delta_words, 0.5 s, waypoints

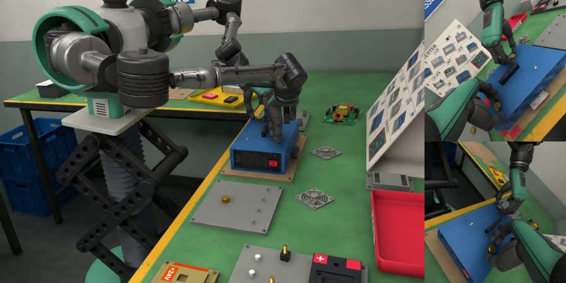R 140 401 909, 0 100 -1, 0 1 100, 27, tips 16 26 125, 24 67 125, 6 68 125, -10 41 64, -21 39 58. L 110 405 1066, 1 100 2, -82 0 57, 28, tips 15 -25 124, 24 -68 125, 7 -68 125, -10 -40 63, -21 -39 59. Base. Camera 492, -3 41 91, 100 8 0

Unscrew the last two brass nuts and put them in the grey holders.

R down 1 near 1 cw 49 tipright 1 close 1t500500500i500500500m500500500r500500502l500500500 L right 1 away 1 cw 48 tipleft 1 close 1t500499500i500500500m500500500r500500503l500500501 B500500500
